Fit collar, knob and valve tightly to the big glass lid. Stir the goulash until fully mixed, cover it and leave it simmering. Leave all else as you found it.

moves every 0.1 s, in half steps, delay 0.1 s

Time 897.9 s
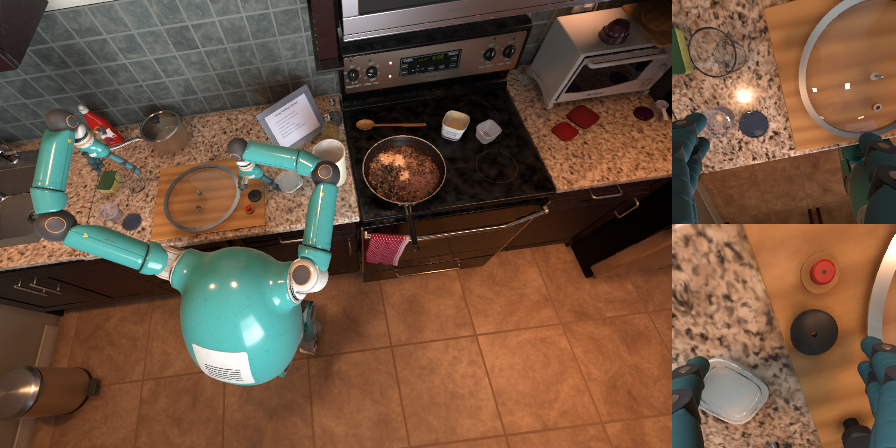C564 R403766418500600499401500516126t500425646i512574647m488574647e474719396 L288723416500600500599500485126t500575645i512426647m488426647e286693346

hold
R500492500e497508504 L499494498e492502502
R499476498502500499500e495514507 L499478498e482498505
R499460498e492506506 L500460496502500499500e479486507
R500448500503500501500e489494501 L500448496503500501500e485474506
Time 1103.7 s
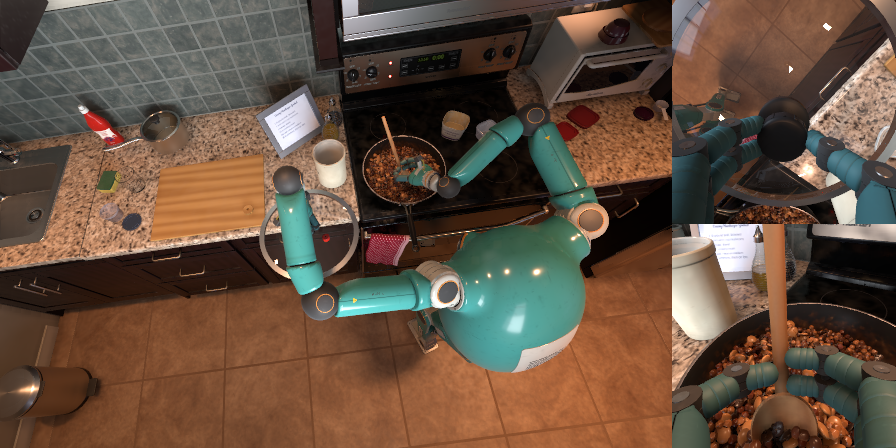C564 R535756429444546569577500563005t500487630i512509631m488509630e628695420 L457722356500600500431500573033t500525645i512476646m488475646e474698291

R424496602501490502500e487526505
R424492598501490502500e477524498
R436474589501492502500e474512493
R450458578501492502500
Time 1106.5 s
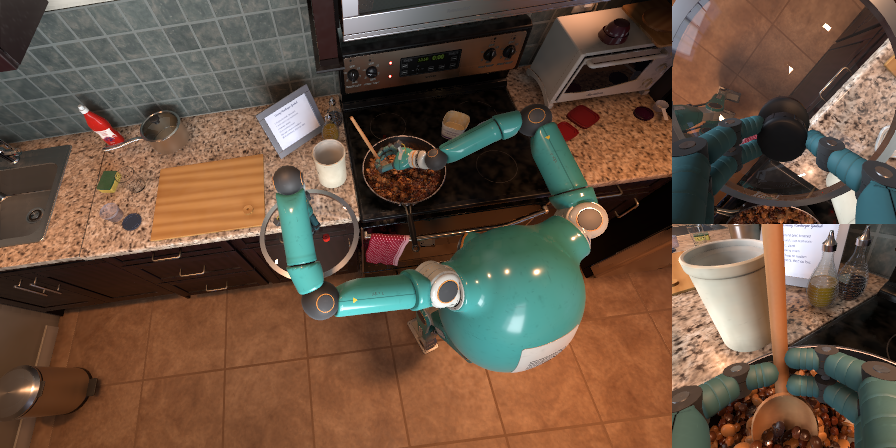C564 R512753438420546539544500590005t500487630i512509631m488509630e629699422 L457722356500600500431500573033t500525645i512476646m488475646e474698291

R427476529501494502500
R443502525501492502500
R485532523500492500500
R533546521500492500500
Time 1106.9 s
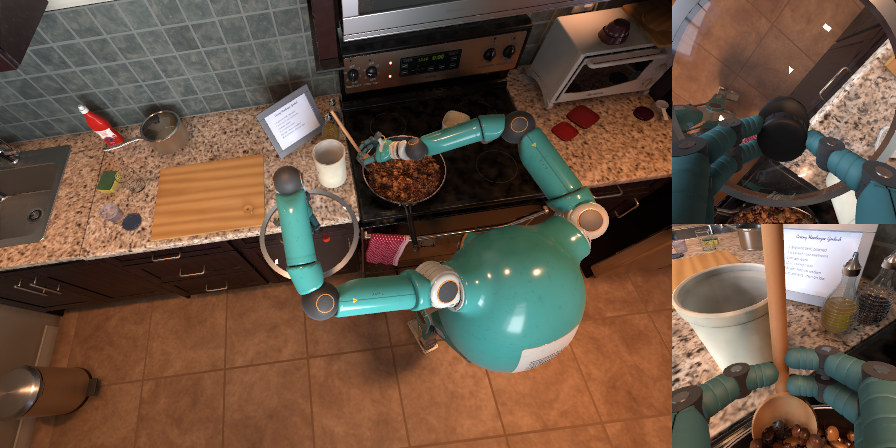C564 R500753443418546535539500592005t500487630i512509631m488509630e619701418 L457722356500600500431500573033t500525645i512476646m488475646e474698291

R582536512499492503500e583528547
R612512503499492503500e613506545
R623500499500492500500e627500536
R621494494500492500500e628504526
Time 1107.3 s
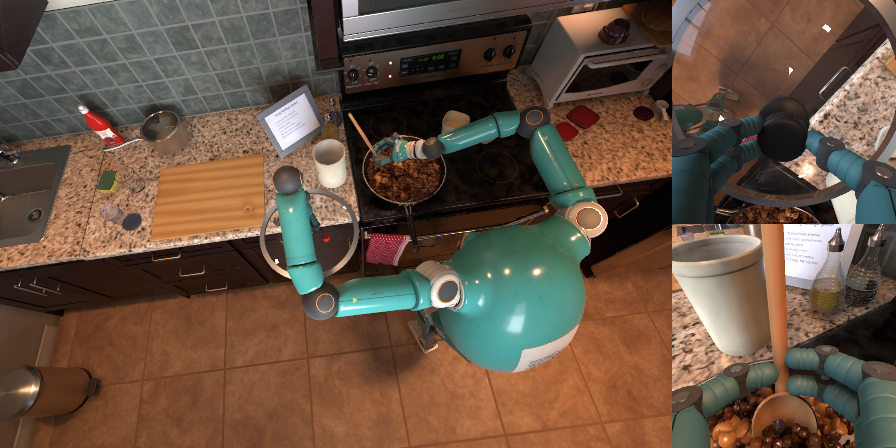C564 R521758445416545530534500594005t500487630i512509631m488509630e641704427 L457722356500600500431500573033t500525645i512476646m488475646e474698291

R604468483500492500500e609478507
R586442476499492498500
R592428482499492498500
R605444493499492498500
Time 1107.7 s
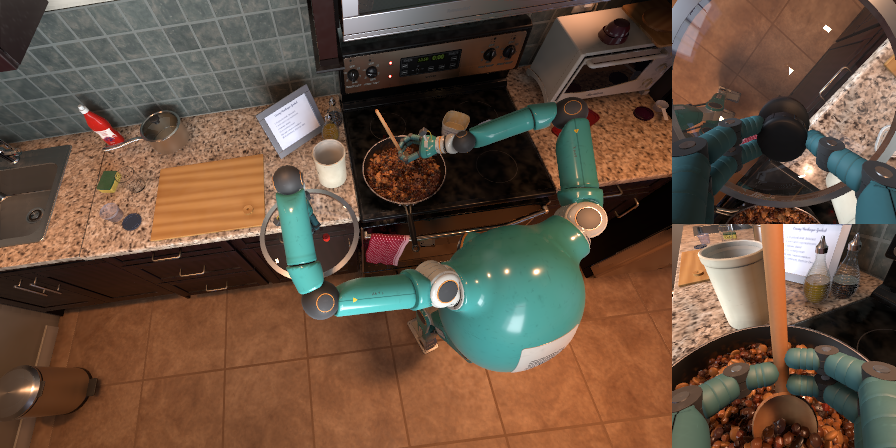C564 R540749442415545526529500596005t500487630i512509631m488509630e659699427 L457722356500600500431500573033t500525645i512476646m488475646e474698291

R600486511500492500500
R581526521498492501500
R536552504497492499500
R485554476500492500500
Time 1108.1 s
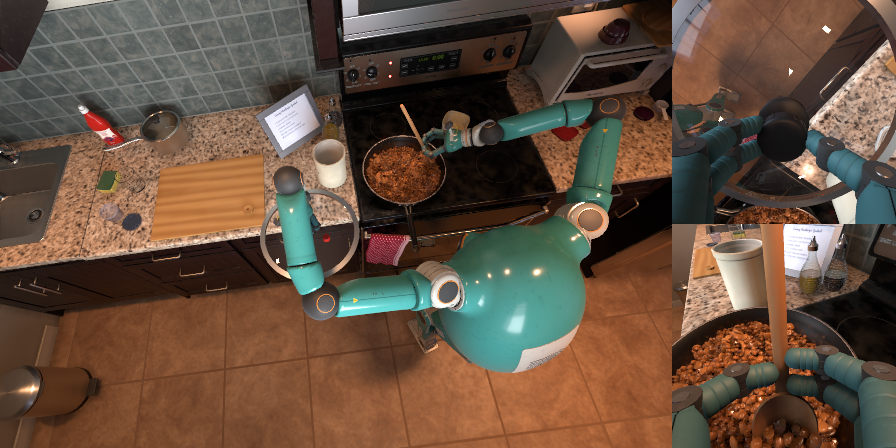C564 R559750443413545520523501597005t500487630i512509631m488509630e680696423 L458722356500600500431500573033t500525645i512476646m488475646e474698291

R433538458502492499500
R397518457500492500500
R380504454500492500500
R380502454500492500500
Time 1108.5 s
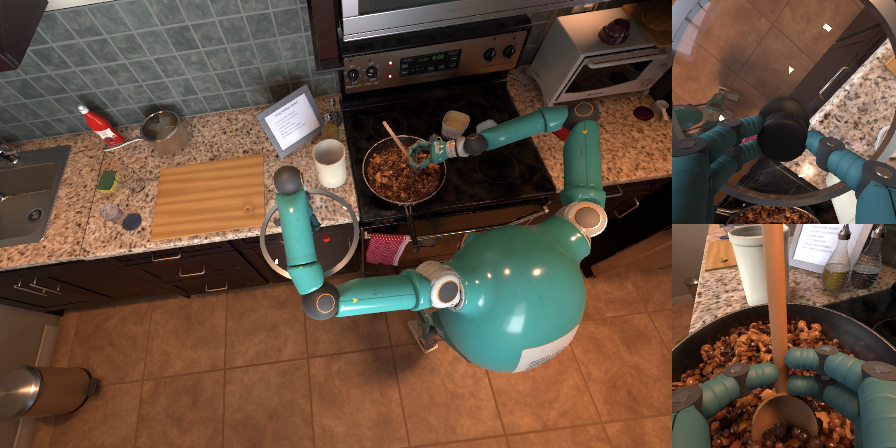C564 R540756434412546514517501599005t500487630i512509631m488509630e662704429 L457722356500600500431500573033t500525645i512476646m488475646e474698291

R383496452501492502500e385506499
R389492451501494502500e388500488
R400474459501494502500e400478475
R417462471500494500500
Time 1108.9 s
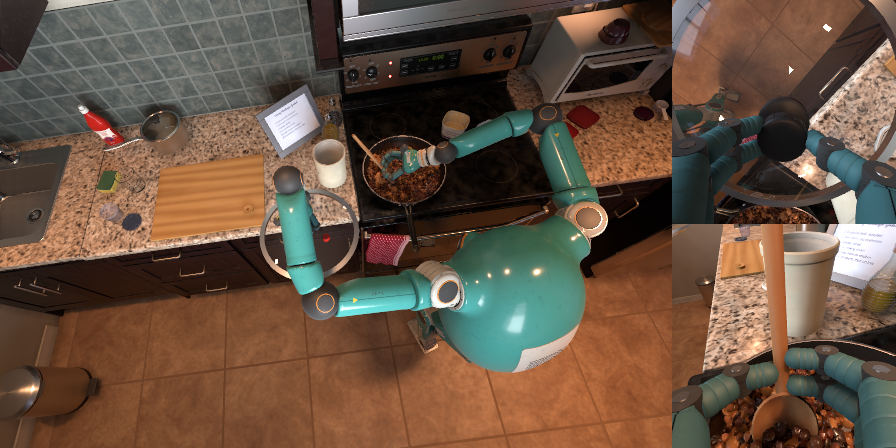C564 R515753423412546510511500599005t500487630i512509631m488509630e638702426 L457722356500600500431500573033t500525645i512476646m488475646e474698291

R454470485500496500500
R487486496
hold
hold
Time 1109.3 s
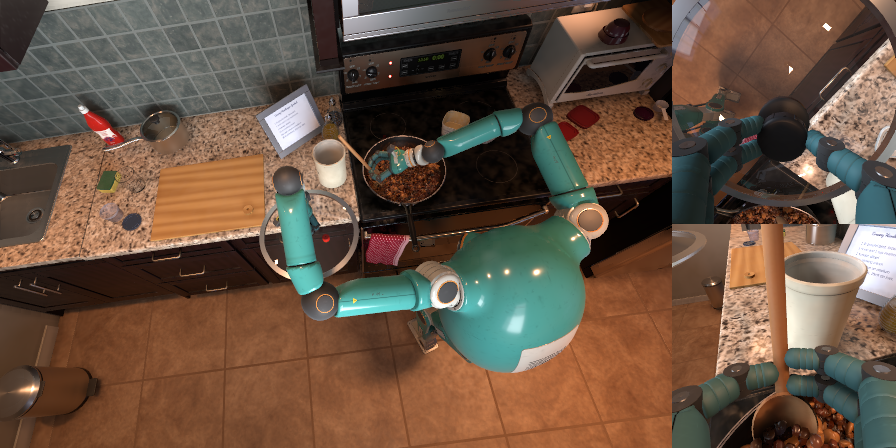C564 R509749421412546508509500600005t500487630i512509631m488509630e632697422 L457722356500600500431500573033t500525645i512476646m488475646e474698291

hold
hold
hold
hold
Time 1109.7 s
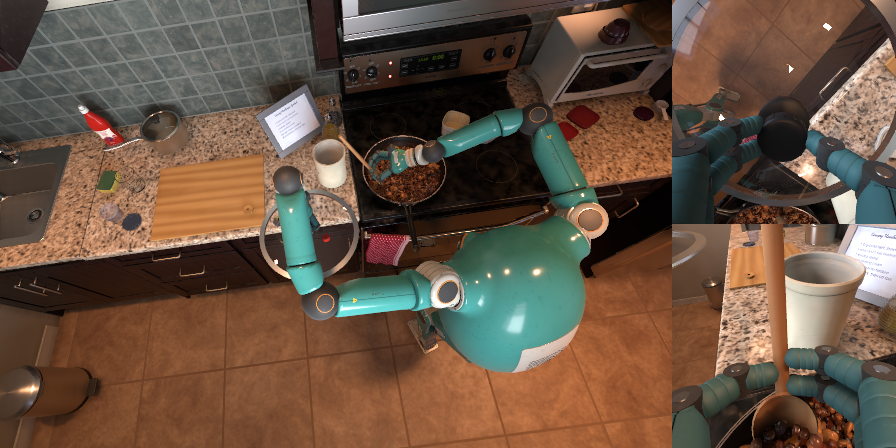C564 R509749421411546508509500600005t500487630i512509631m488509630e632697422 L457722356500600500431500573033t500525645i512476646m488475646e474698291

hold
hold
hold
hold
